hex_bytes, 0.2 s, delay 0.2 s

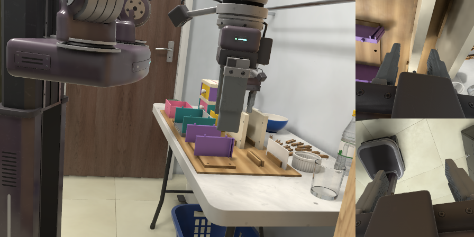R 83 103 494, 0 100 0, -8 0 -100, 94. L 267 234 1252, 0 100 0, 98 0 18, 46. Base. Camera 1124, 3 23 97, 99 -11 0

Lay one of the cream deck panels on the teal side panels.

8007FC7FE80080080000081880C8CA800800800825800800800
